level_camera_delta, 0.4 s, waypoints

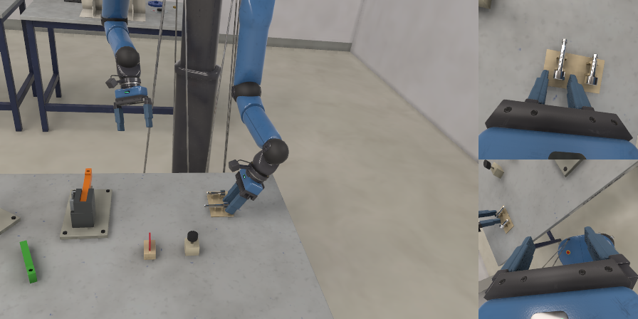R -258 691 1198, 21 82 -53, -92 35 18, 94. L 72 804 978, -49 87 -9, -19 0 98, 37. Base. Camera 827, 7 54 84, 99 -13 0

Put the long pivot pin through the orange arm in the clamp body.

R500500500501499501500 L500500500499501501463 B500499500
